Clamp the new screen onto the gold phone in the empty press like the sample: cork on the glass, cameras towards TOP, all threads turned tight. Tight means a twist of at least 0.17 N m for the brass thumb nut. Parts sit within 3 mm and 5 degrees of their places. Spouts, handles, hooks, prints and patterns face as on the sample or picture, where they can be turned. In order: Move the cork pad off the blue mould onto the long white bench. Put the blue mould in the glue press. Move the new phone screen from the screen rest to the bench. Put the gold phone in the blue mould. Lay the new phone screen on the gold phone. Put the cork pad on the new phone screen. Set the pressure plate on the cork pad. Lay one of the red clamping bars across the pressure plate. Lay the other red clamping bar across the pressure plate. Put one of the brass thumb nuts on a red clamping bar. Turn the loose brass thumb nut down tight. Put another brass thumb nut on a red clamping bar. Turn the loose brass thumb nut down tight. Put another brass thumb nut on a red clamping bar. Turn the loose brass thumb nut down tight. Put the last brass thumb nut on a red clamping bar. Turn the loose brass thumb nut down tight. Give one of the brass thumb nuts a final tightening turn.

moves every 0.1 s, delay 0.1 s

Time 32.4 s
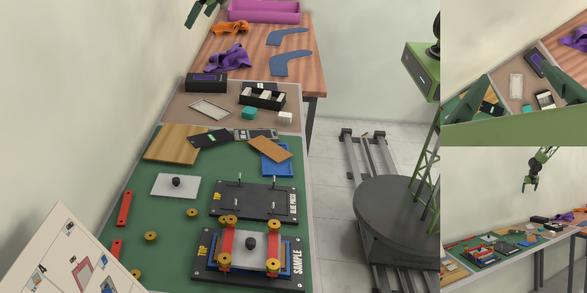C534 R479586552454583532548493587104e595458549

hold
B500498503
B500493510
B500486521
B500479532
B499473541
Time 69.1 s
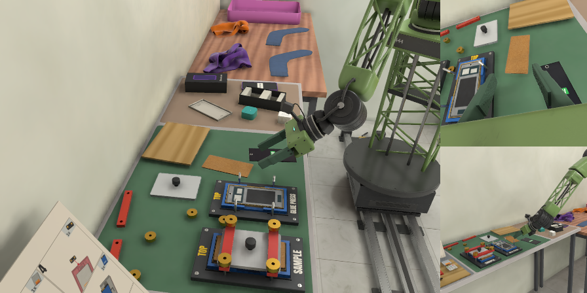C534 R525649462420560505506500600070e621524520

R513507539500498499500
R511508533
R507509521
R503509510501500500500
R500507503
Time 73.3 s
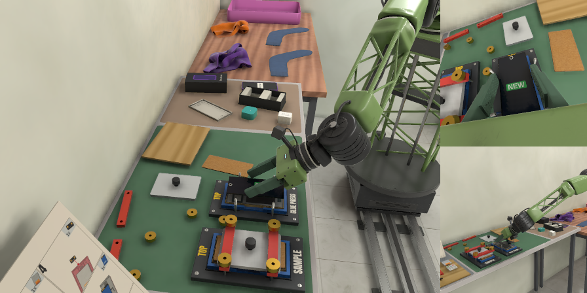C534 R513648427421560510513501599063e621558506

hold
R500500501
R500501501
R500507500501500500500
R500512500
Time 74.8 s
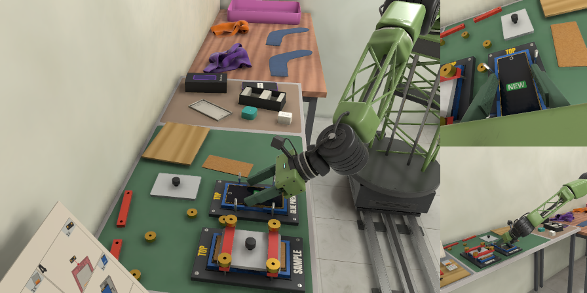C534 R513654427420560511513500599073e621563506

hold
hold
hold
hold
R500491501
R499482504
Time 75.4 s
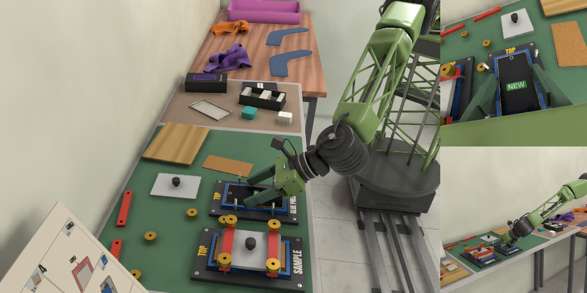C534 R513653427420560511513500599069e621562506

R493476517500503500500
R486477532500506500500
R481487544500507501500
R479497549500508501500
R479507550501508501500
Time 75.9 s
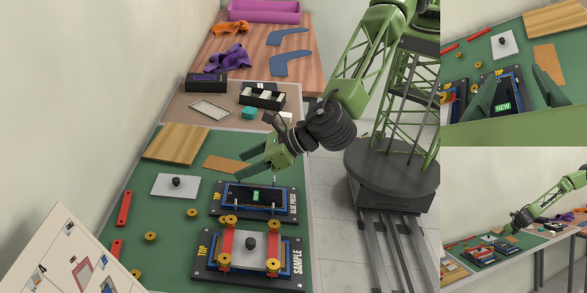C534 R506644445421559518523500597069e616549513

R480509549501508501500
R483513543500507501500
R486517534500506500500
R492517519501504500500
R497513507
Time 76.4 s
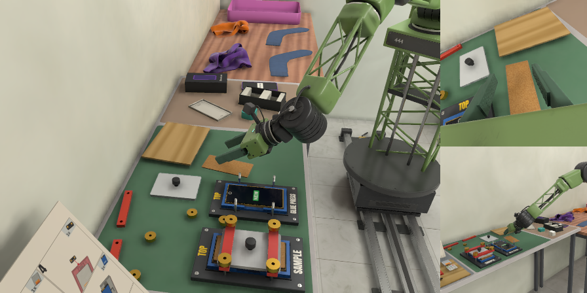C534 R497651465423558528534500594069e608549520

R500508501
hold
hold
hold
R500507500
R500514500
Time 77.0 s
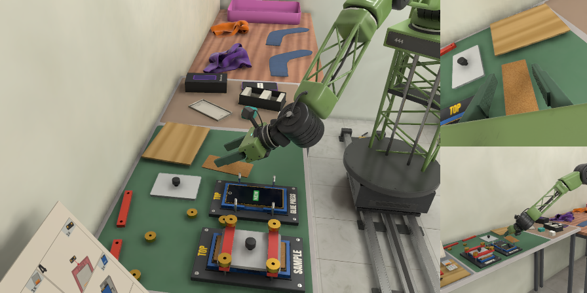C534 R497654465423557528534500594069e607551519

R500515500
R500509500
R500505500
R500505500
hold
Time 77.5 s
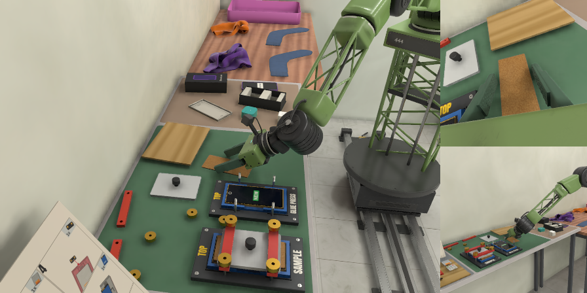C534 R497659465423557528534500594068e607555519

hold
hold
R500502500500500500490
hold
hold
hold
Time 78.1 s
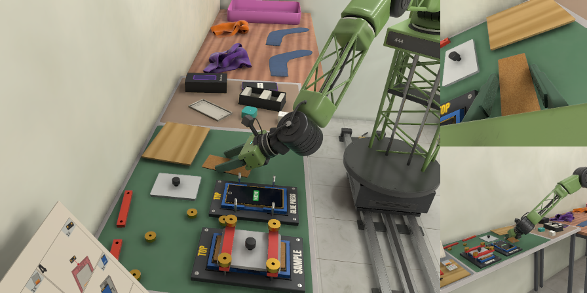C534 R497660465423557528534500594061e607555519

hold
hold
R500492499
R501481497
R505468488500498500500
R510463476500496500500
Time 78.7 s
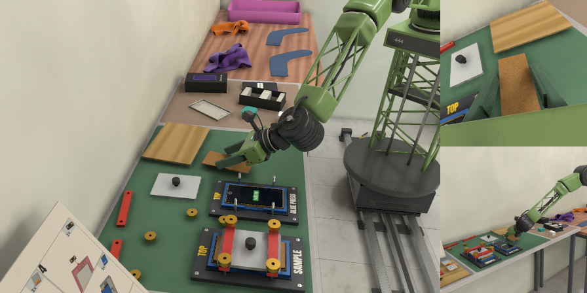C534 R498652463423557527533500594061e608550519

R516470462500494500500
R520483452500492500500
R521494447500491500500
R522497448500492500500
R520503453500493500500
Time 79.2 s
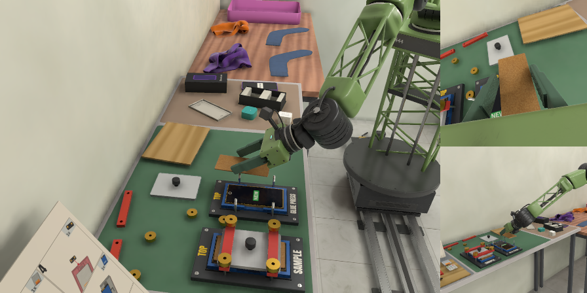C534 R509643438420557517520500598061e618552510

R516508460500493500500
R509511477
R504512491
R500508498
hold
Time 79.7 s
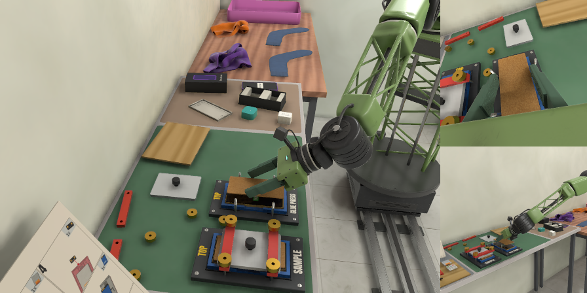C534 R513648427419557512514500599061e622560506

hold
hold
R500507500499499501500
R500513500
R500513500
R499508500
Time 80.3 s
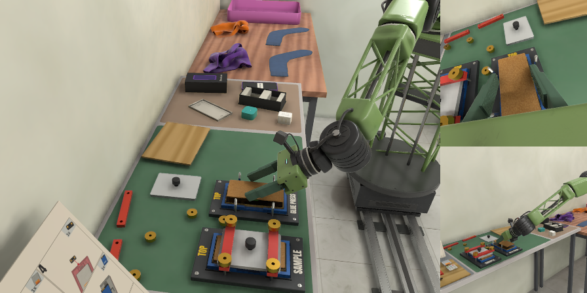C534 R513652427418557511513501599061e622562505

R500505500
R500504500
R500502500
hold
hold
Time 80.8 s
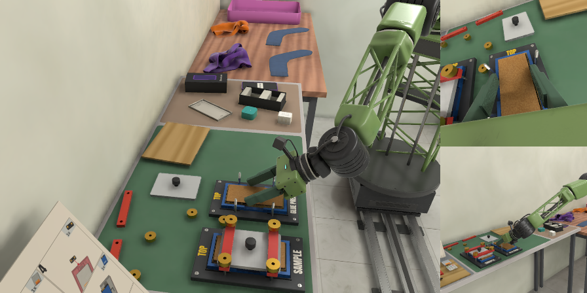C534 R513653427418557511513501599061e621564505

R500501500500500500507
hold
hold
hold
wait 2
R500492501
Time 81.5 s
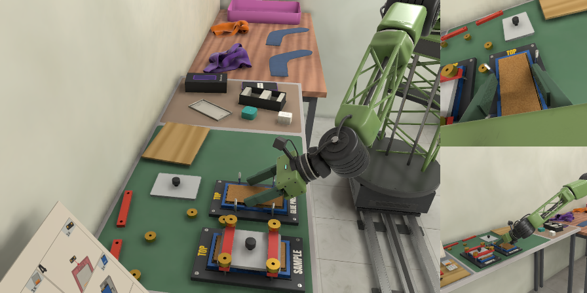C534 R513653426418557511513501599068e622564505

R498482501500499499500
R487471503500496500500
R474469506500492500464
R461482509500488499500
R452495511500486500500
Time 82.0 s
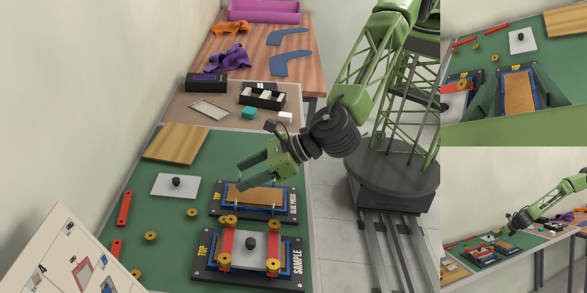C534 R505642428418557504505500600063e619555509

R449507512500484500500
R450509512500484500500
R450509512500484500500
R450511511500484500500
R455511510499486500500
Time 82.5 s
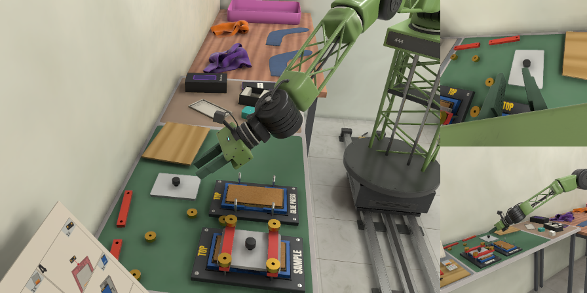C534 R476645435421557479474499596032e598560525

R463512508499488500500
R477512504499492500500
R489511503500496500500
R497506499
hold
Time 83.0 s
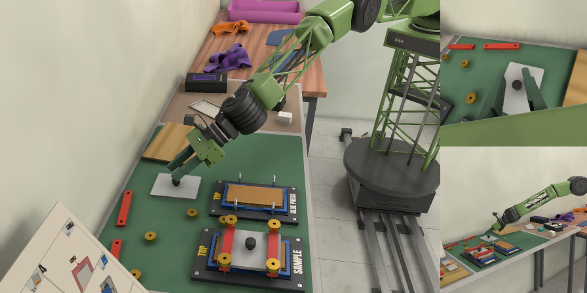C534 R465651438424558469462500592032e590570530

hold
hold
R500508501
R500515501
R500515500
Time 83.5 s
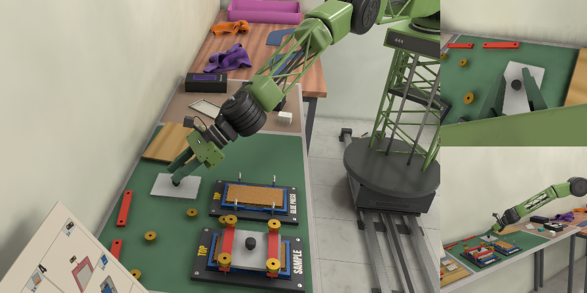C534 R464654438424558469462500592032e590572530

R500509500
R500504500
R500504500
hold
hold
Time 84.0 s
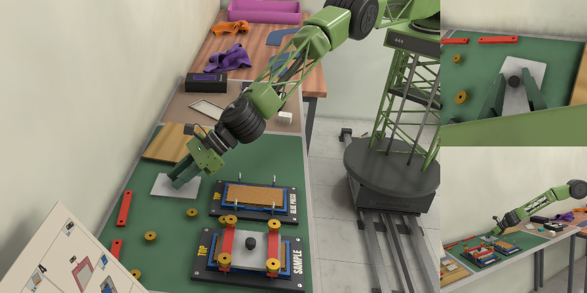C534 R464657438424557469462500592032e590574530

R500500500500500500479
hold
hold
hold
hold
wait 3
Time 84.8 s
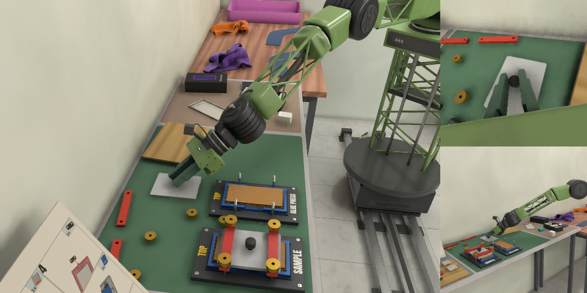C534 R464657438424557469462500592020e590574530

hold
hold
R500492500
R502481499
R512468497
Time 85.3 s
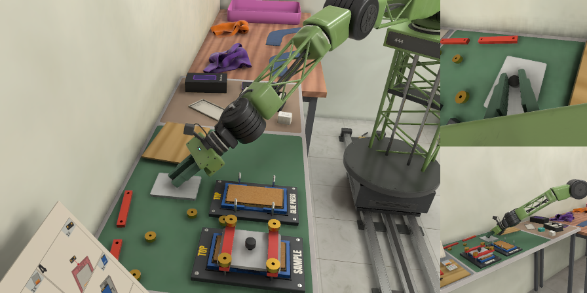C534 R464655438424557469462500592019e590571530

R524462494
R537470490
R546483487
R550492486
R552494486
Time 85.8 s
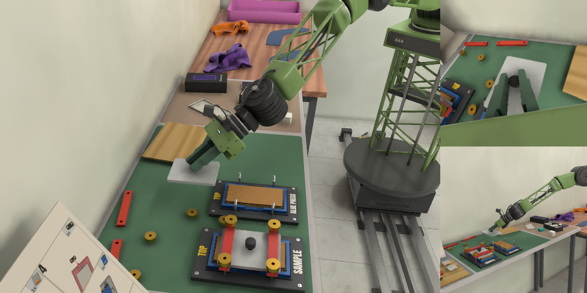C534 R482641433424557469462500592019e602548525

R552496486
R551498485
R547500487
R539502489
R526505493
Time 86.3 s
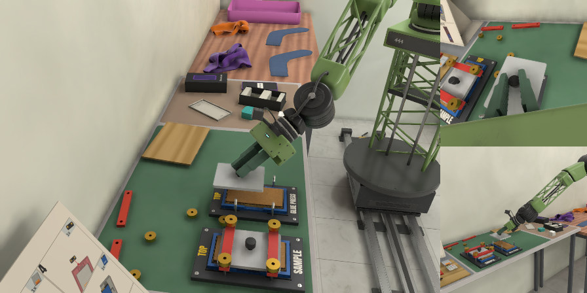C534 R507640426424557469462500592019e614537520

R513506496
R504504499
R501502500
hold
R500499500
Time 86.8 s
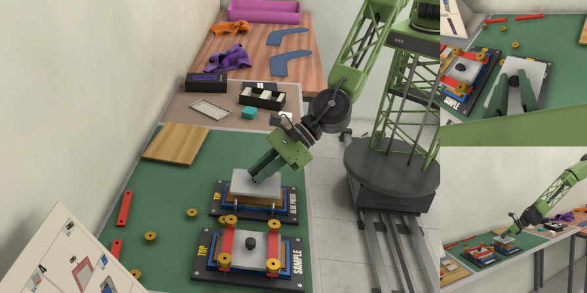C534 R514642424424558469462500592019e618535517

hold
R500501500
R500504499
R500506499
R500505500
R500505500
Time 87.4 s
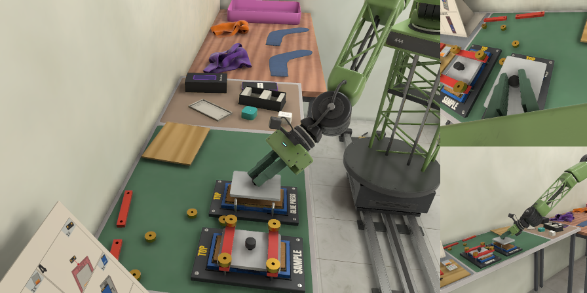C534 R514644424424557469462500592019e617537517

R500505500
R500506500
R500505501
R500505500
R500505500
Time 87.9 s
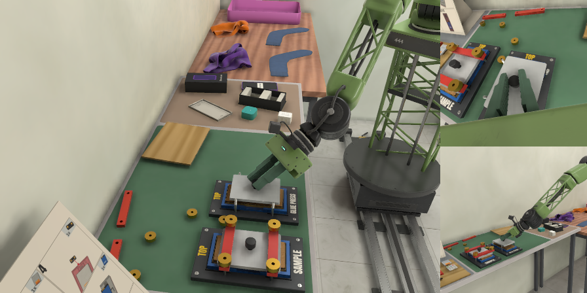C534 R514647424424558469462500592019e617539516

R501505500
R500505500
R500505500
R500505500
hold
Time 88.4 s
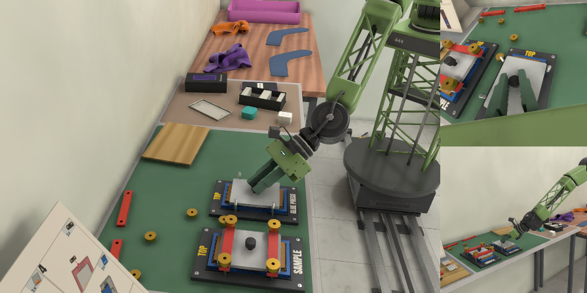C534 R514650424424557469462500592019e616541515

hold
hold
R500500500500500500510
R500500500500500500507
hold
hold
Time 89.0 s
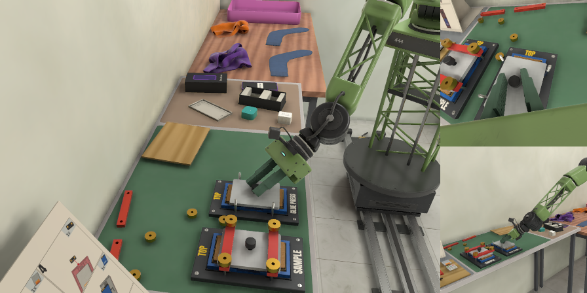C534 R514650424424557469462500592030e616542515

hold
hold
R500492500
R500481501
R502467503500503498500
R505461506501506496500
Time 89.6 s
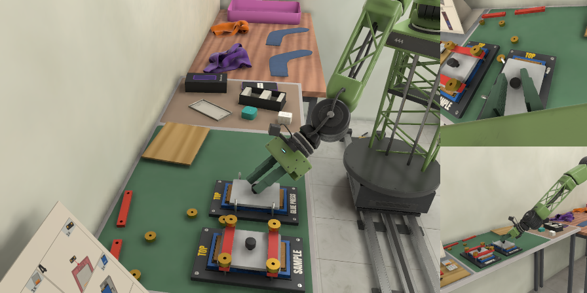C534 R514645424424558469462500593027e618536517

R508467510502510494500
R509478513503513492500
R512489516503516490500
R515494519502519488500
R518498522501523486503
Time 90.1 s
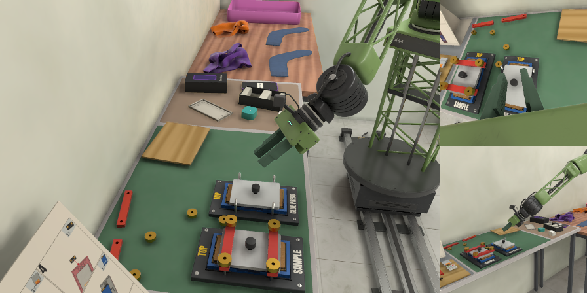C534 R519631431429569489485500599027e623527518

R521501526500527483500
R524501528498529481500
R525501529496531481500
R525501530494532481500
R525501529492531481500
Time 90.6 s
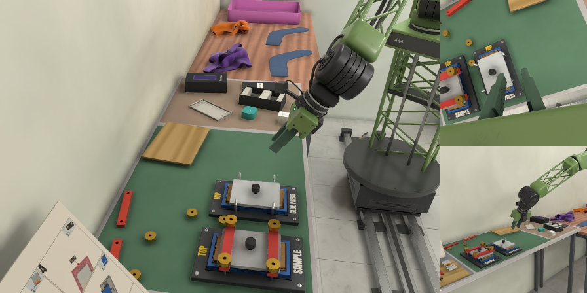C534 R530631444453587514531501595030e622526519

R524500530490531483500
R524501530488532484500
R523501528487531486500
R520500525487527489500
R517500520489522492500
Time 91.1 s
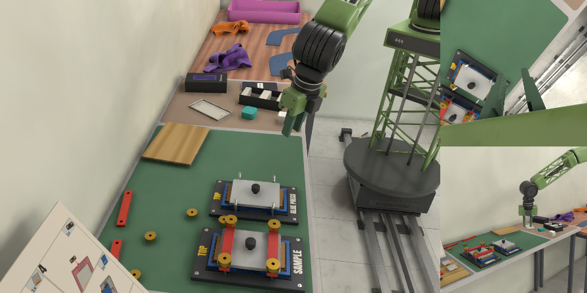C534 R545632460492599509581501559030e616511533

R511500514493515494500
R505501508496508497500
hold
R501499501500501499500
R500500500
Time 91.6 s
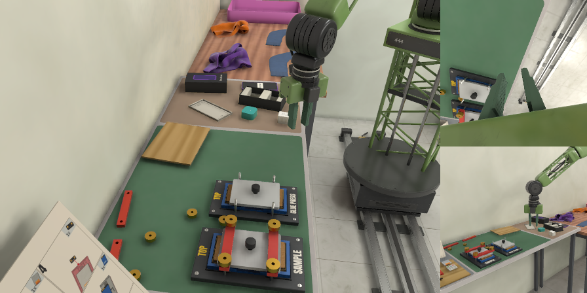C534 R549632465500600500591500542030e615506537

hold
hold
hold
B502502499
B507506496
B513511493
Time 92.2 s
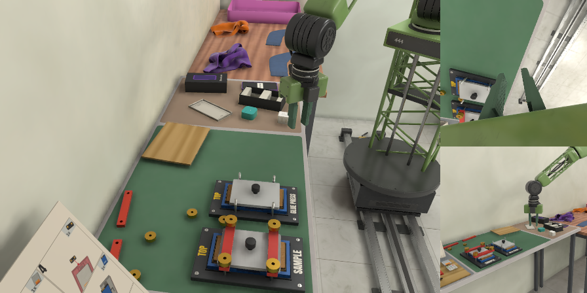C534 R548632465500600500591500542030e614506536

B519515491
B525519488
B529524485
B533529483
B537533481
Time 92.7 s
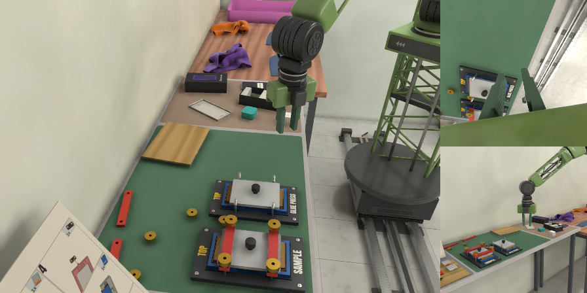C534 R538632457500600500593500537030e606506524

B541536479
B544540477
B545544476
B547546474
B548548473
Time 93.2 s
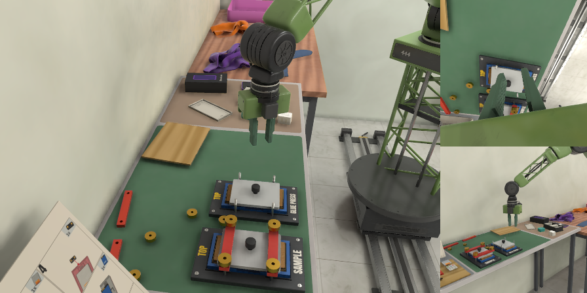C534 R519632442500600500596500529030e592506502

B548552473
B547554473
B547554473
B545554472
B543554473
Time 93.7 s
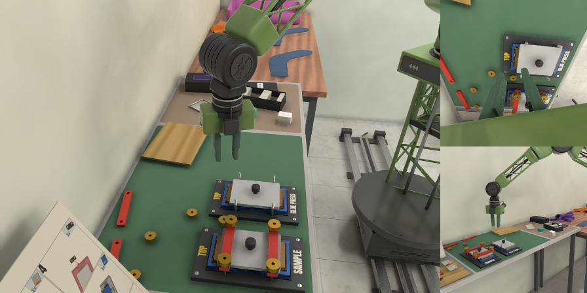C534 R497632426500600500598500519030e576506478

B541553474
B537552475
B534550476
B531547478
B528543480
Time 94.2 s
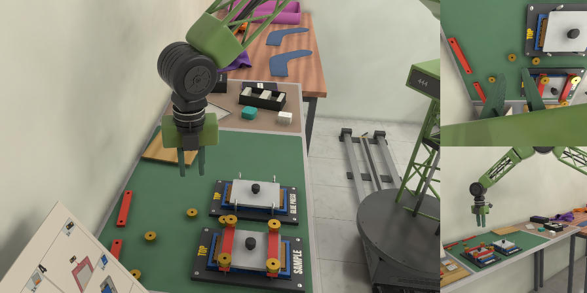C534 R481632413500600500599500511030e566506460

B524538483
B520534485
B517529487
B513523489
B509517492
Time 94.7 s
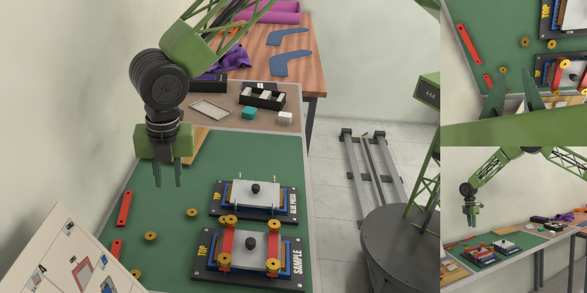C534 R469632404500600500600500504030e557506445

B506510495
hold
hold
hold
hold
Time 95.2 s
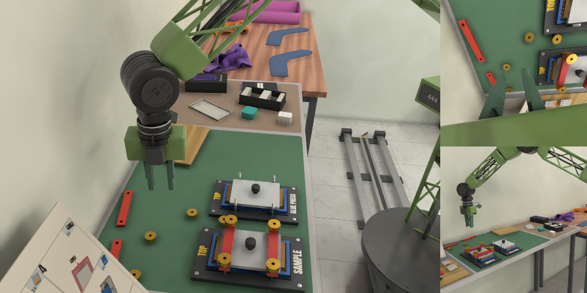C534 R467632403500600500600500502030e556506443

hold
hold
hold
R495504495
R489510489
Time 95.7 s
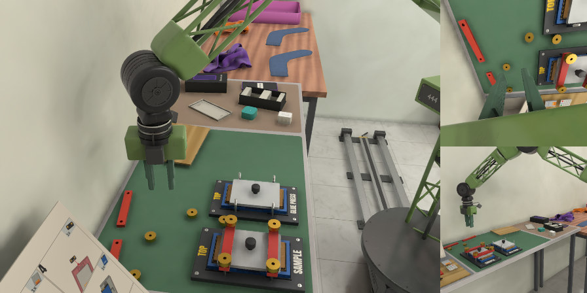C534 R467632403500600500600500502030e556507443

R481519481
R474524475
R471526472
R471527472
R472526473
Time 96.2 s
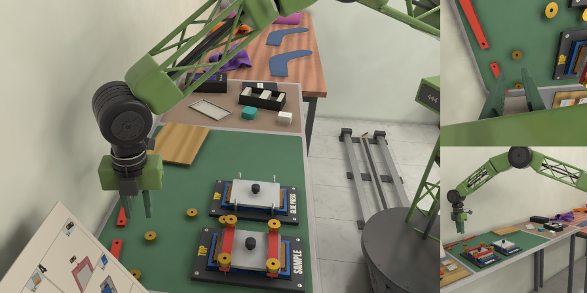C534 R453644390501600500600499502030e547531434

R474525475
R479523479
R483520484
R489517490
R495513496
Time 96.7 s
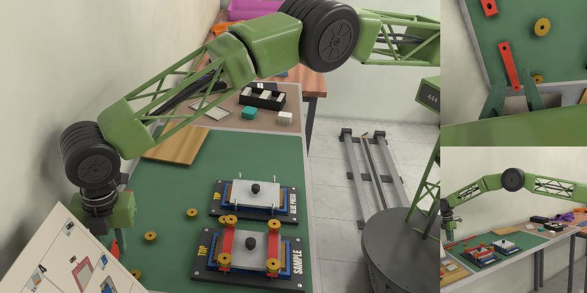C534 R443656379501600500600499502030e541558429

R499505499
hold
hold
R499508500
R499514500
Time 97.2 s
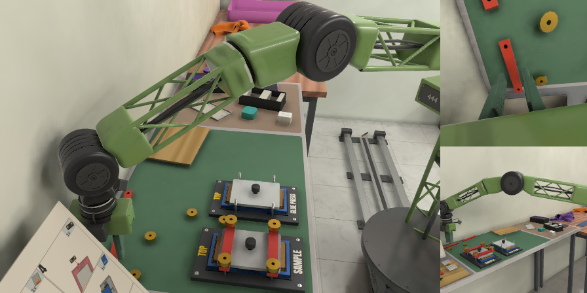C534 R443658379500600500600500502030e541560428

R499515500
R500509500
R500505500
R500504500
R500502500
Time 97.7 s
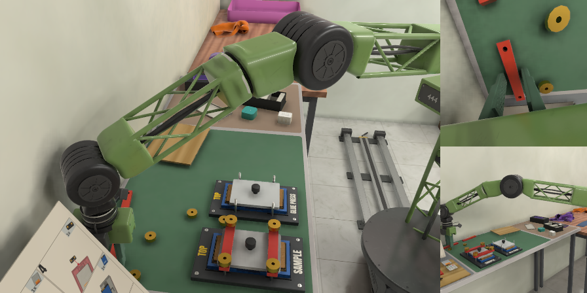C534 R442664379500600500600500502030e540563428

R500501500500500501483
hold
R500500500500500500500
R500500500
hold
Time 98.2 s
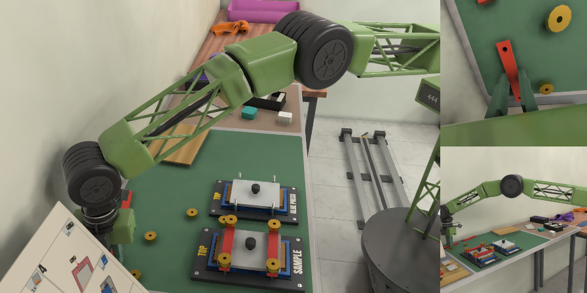C534 R442664379500600500600500502018e540563428

hold
R500500500500500500494
hold
hold
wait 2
R500491500
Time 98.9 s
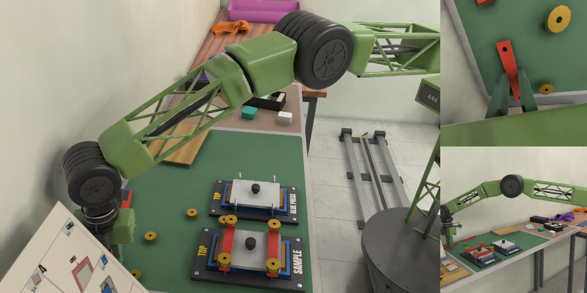C534 R442664379500600500600500502018e540563428

R501481501
R508469506
R516466512500501500500
R524471517500502500500
R529483521500502500500
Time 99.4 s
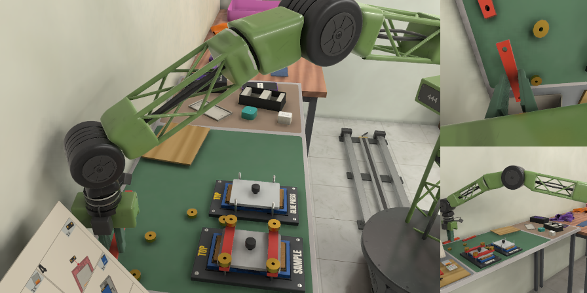C534 R447651383499600500600501501018e545542431

R533493524500502499500
R536495526500503499500
R539497528501503499500
R543497530501503500500
R544498531500503500500
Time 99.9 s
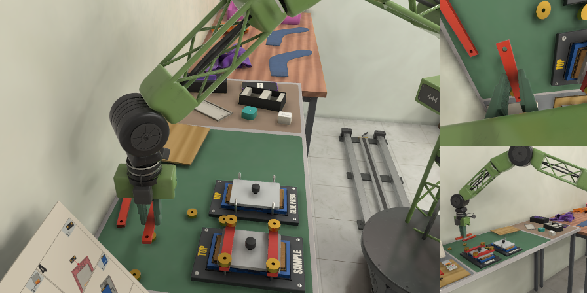C534 R467648397499600500600501496018e553515438

R544497532500503499500
R544498532501503499500
R544498532501503499500
R545498532500503499500
R543498532500503499500
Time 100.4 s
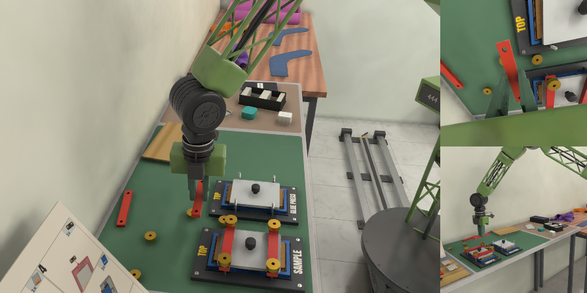C534 R491647414499600500600501491018e563495447

R539499529500502500500
R533502524500502500500
R522506516501502499500
R511507508
R504505503
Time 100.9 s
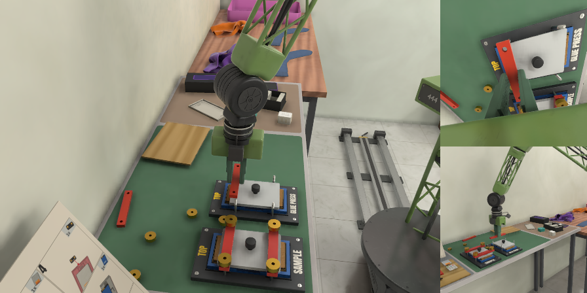C534 R508647426499600500599501487018e567487451

hold
hold
hold
R500501500
R499502500
R499504499499500499500
